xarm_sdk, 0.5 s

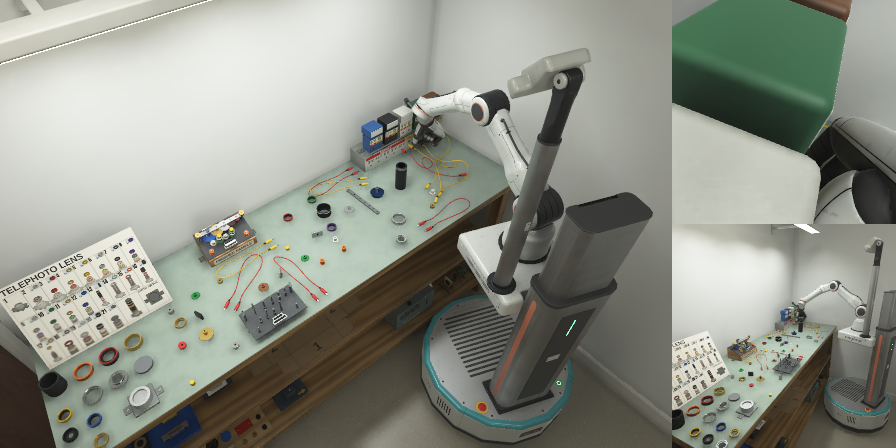R 819 62 841, 20 29 -93, 30 -93 -23, 0, tips 23 53 155, 26 79 157, 9 64 89, -15 61 79, -31 60 72. Base. Camera -757 816 2110, 68 -14 -72, -27 -96 -7
arm.set_servo_cartesian([819.2, 62.3, 841.5, -166.4, -15.9, 14.2])
arm.set_gripper_position(0)
arm.move_thumb(23.2, 53.4, 154.6)
arm.move_index(26.2, 78.9, 156.8)
arm.move_middle(9.4, 63.9, 88.9)
arm.move_ring(-14.6, 60.9, 79.1)
arm.move_little(-31.2, 59.9, 71.9)
base.move(0.0, 0.0, 0.0)

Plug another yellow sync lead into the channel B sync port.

arm.set_servo_cartesian([822.6, 64.5, 842.1, -166.4, -16.0, 14.2])
arm.move_thumb(27.7, 75.6, 142.5)
arm.move_index(31.2, 56.9, 142.9)
arm.move_middle(9.4, 63.9, 90.0)
arm.move_ring(-14.3, 60.5, 79.4)
arm.move_little(-31.2, 58.9, 72.9)
base.move(-0.1, 0.1, 0.0)
